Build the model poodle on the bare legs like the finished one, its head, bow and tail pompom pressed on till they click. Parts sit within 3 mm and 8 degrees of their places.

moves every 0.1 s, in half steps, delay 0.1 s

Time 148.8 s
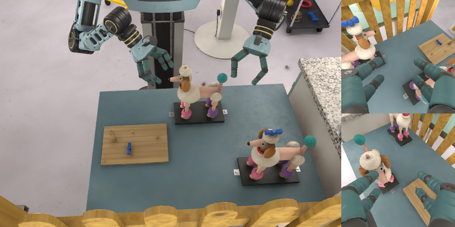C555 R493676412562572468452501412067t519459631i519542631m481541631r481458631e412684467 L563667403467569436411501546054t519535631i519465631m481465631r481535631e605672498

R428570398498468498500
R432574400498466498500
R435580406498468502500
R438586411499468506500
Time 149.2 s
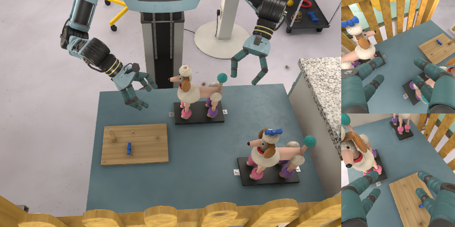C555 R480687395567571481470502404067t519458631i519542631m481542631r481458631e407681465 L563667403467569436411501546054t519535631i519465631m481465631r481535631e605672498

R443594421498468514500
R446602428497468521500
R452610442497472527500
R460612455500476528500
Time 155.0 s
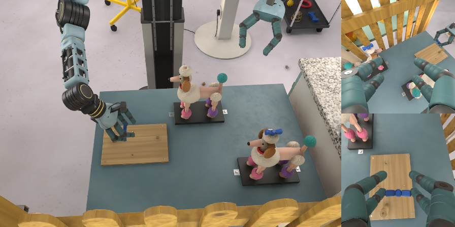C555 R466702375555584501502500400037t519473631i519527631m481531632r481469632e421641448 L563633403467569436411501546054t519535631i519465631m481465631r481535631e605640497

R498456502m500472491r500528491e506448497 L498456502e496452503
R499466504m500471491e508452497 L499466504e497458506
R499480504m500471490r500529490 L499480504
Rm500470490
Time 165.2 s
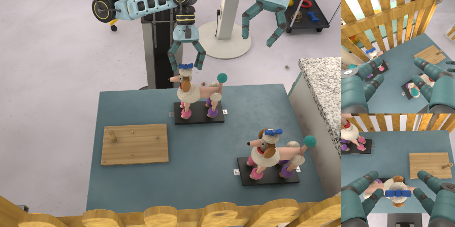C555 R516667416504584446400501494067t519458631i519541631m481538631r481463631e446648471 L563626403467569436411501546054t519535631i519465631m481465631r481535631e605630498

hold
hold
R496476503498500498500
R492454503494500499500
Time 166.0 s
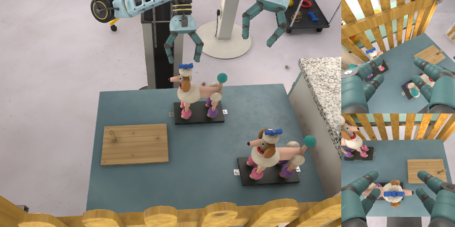C555 R513658416505580440400501494067t519458631i519541631m481542631r481458631e445648470 L564626403467569436411501546054t519535631i519465631m481465631r481535631e605630498

R402470474478500501500
R391480472486502500500e406500506
R379490467e398494509
R370494464e391490516
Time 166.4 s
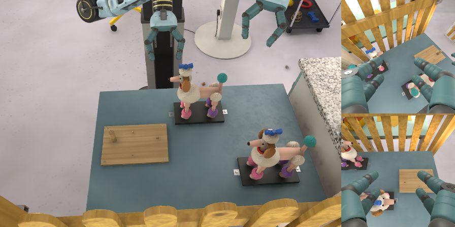C555 R496652411505571429400501494067t519458631i519541631m481542631r481458631e432649472 L563626403467569436411501546054t519535631i519465631m481465631r481535631e605630498

R364498463498502502500e388484523
R362500464e387476529
R362498464498502502500e389468533
R368494465e395462534
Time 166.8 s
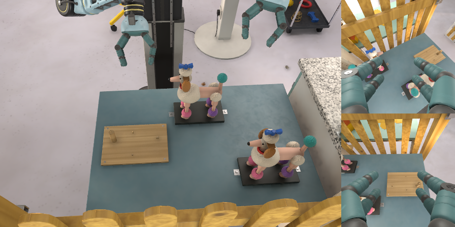C555 R474652404505570429400501494067t519458631i519541631m481542631r481458631e413647475 L563626403467569436411501546054t519535631i519465631m481465631r481535631e605630498

R387490470e413462530
R410488477e434466523
R444490485
hold
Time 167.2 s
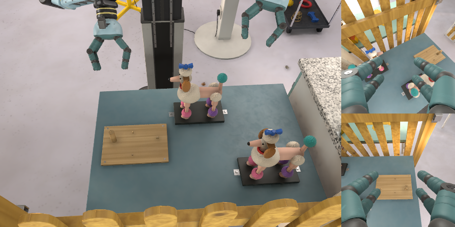C555 R456650399504570429400501494067t519458631i519541631m481542631r481458631e397641480 L563626403467569436411501546054t519535631i519465631m481465631r481535631e605630498

hold
hold
hold
hold
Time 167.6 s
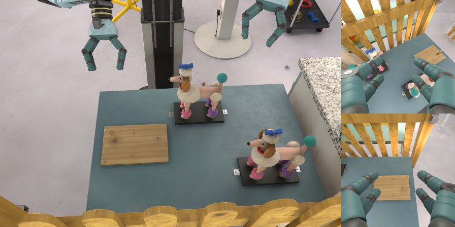C555 R454650398504570429400500495067t519458631i519541631m481542631r481458631e395640481 L563626403467569436411501546054t519535631i519465631m481465631r481535631e605630498

R498500502498500500500
hold
hold
hold
hold
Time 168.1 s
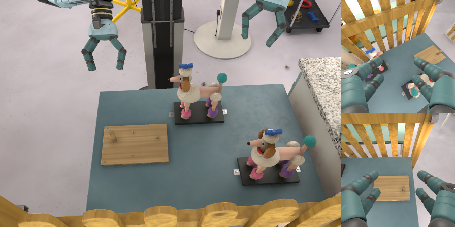C555 R454650398504569428400500495067t519458631i519541631m481542631r481458631e395640481 L563626403467569436411501546054t519535631i519465631m481465631r481535631e605630498

hold
hold
hold
hold
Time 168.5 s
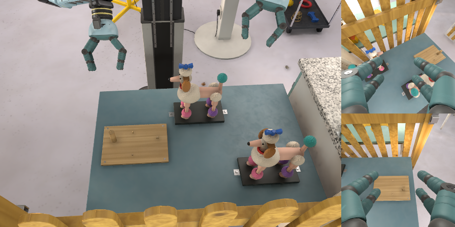C555 R454650398504569428400500495067t519458631i519541631m481542631r481458631e395640481 L563626403467569436411501546054t519535631i519465631m481465631r481535631e605630498

hold
hold
hold
hold
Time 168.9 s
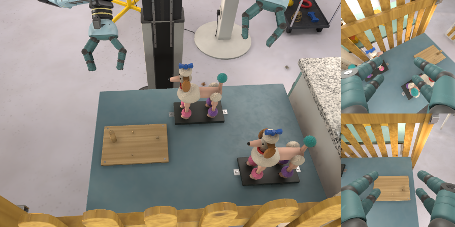C555 R454650398504569428400500495067t519458631i519541631m481542631r481458631e395640481 L563626403467569436411501546054t519535631i519465631m481465631r481535631e605630498

done
